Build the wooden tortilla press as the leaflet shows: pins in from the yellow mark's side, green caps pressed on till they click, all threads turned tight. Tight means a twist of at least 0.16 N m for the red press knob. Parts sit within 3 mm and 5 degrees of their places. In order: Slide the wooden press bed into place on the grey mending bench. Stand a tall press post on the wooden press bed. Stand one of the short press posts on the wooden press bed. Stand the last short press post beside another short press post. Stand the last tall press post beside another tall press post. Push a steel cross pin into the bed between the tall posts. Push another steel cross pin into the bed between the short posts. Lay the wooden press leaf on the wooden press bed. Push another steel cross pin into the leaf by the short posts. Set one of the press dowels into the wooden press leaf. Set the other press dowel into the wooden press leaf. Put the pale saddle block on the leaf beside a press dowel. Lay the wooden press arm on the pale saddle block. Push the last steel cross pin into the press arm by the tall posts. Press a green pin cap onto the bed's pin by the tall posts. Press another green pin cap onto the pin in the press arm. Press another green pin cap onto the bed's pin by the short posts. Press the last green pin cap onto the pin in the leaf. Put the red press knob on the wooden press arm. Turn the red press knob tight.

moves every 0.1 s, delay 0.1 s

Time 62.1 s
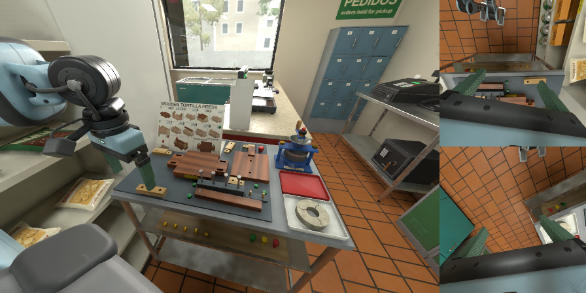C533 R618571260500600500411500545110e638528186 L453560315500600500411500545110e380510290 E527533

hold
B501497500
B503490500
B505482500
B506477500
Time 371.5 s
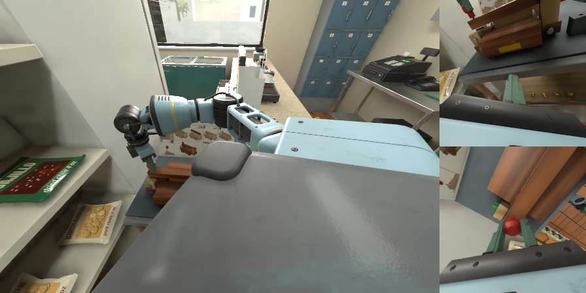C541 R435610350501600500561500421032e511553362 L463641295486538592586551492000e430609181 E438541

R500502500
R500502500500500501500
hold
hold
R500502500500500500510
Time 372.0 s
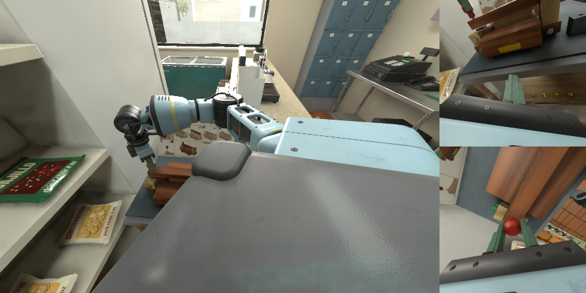C541 R435610350501600500560500420032e512553362 L463641295486538592586551492000e430609181 E438541

hold
hold
hold
R500500500500495501500
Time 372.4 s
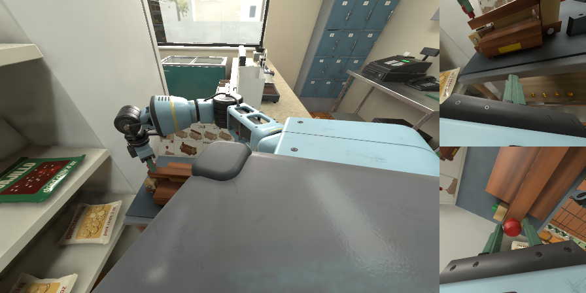C541 R436611350501600500560500420042e512553362 L463641295486538592586551492000e430609181 E438541

R500501500500487500500
R500500500500475500500
R500500500500461500500
R500499500500451500500
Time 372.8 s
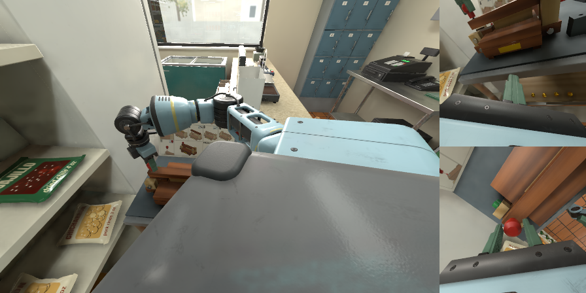C541 R436611350500600500585500447042e512553362 L463641295486538592586551492000e430609181 E438541

R500499500500447500500
R500500500500445500500
R500500500500446500500e500496501
R500500500500446500500
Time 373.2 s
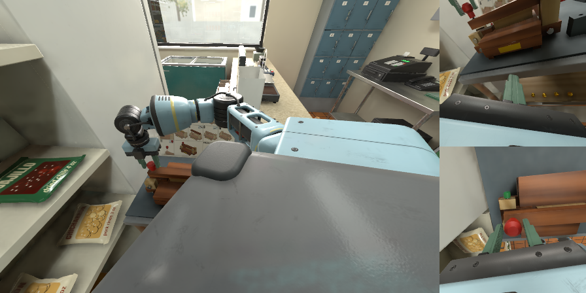C541 R436610350500600500597500526042e512552362 L463641295486538592586551492000e430609181 E438541

R500500500500446500500
R500500500500446500500
R500500500500445500500
R500500500500445500500
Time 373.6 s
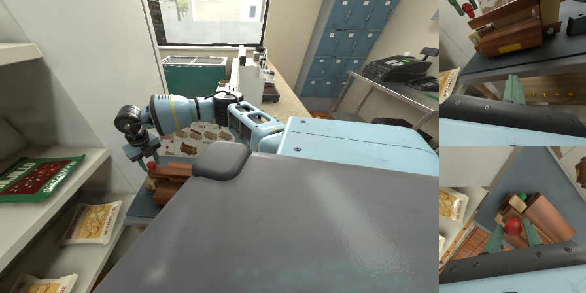C541 R436610350500600500546500589042e512551362 L464641295486538592586551492000e430609181 E438541

R500500500500446500500e500496500
R500500500500446500500
R500500501500445500500
R500501500500446500500
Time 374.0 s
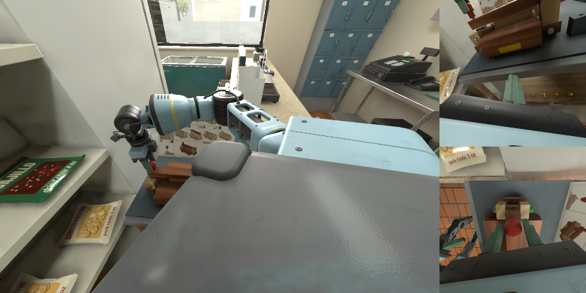C541 R436610350500600500466500594042e512551362 L463641295486538592586551492000e430609181 E438541

R500500500500446500500
R500500500500445500500
R500500500500446500500e499496500
R500500500500446500500
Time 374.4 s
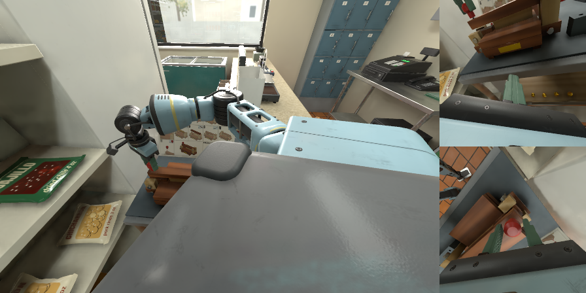C541 R436610350500600500408500538042e512550362 L463641295486538592586551492000e430609181 E438541

R500499500500446500500
R500501500500446499500
R500500500500446499500
R500500500500446500500
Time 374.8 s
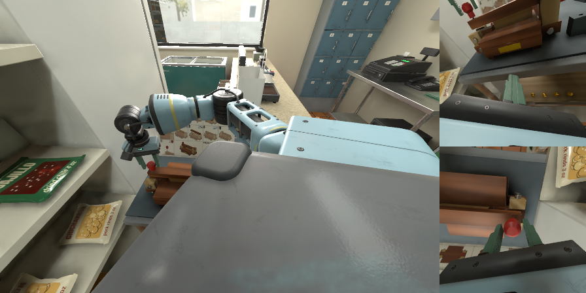C541 R436610350501600500409501459042e511550362 L463641295486538592586551492000e430609181 E438541

R500500500500447500500
R500500500500456500500
R500500500500469500500e499496501
R500500500500482500460
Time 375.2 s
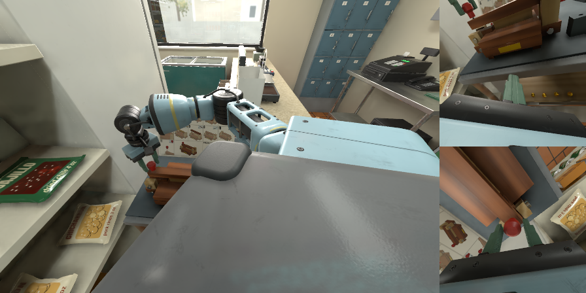C541 R436610350500600500453500412042e512549362 L464641295486538592586551492000e430609181 E438541

R500500500500492500460
R500499500500498500463
hold
R500500500500505500500
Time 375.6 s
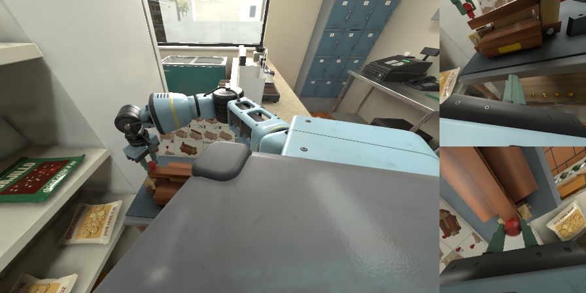C541 R436610350500600500459500409032e512548362 L464641295486538592586551492000e430609180 E438541

R500500500500513500500
R500500500500526500500
R500500500500539500500
R500500500500548500500
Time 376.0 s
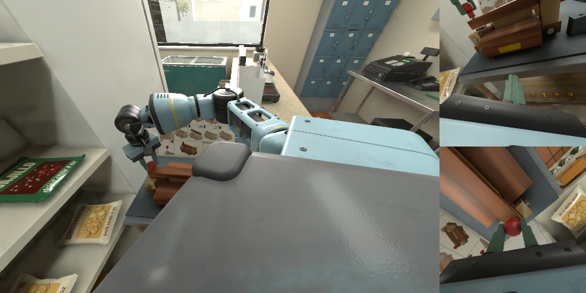C541 R436610350500600500428500430032e512549362 L464641295486538592586551492000e430609180 E438541

R500500500500553500500
R500500500500555500500
R500500500500555500500e500499500
R500500500500554500500
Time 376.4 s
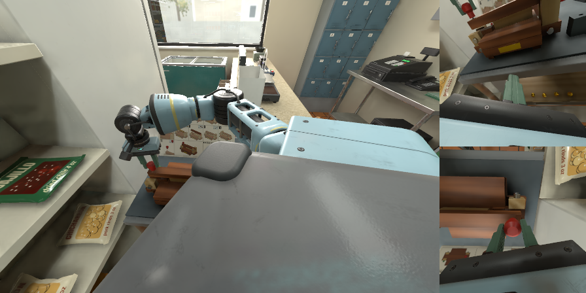C541 R436610350500600500400500504032e512549362 L464641295486538592586551492000e430609180 E438541

R500500500500554500500
R500500500500555500500
R500500500500554500500
R500500500500555500500
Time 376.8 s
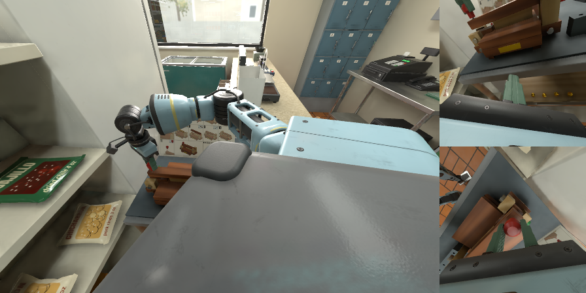C541 R436610350500600500435500576032e512550362 L464641295486538592586551492000e430609180 E438541

R500500499500554500500e500499500
R500500499500554500500
R500500500500555500500
R500500500500554500500
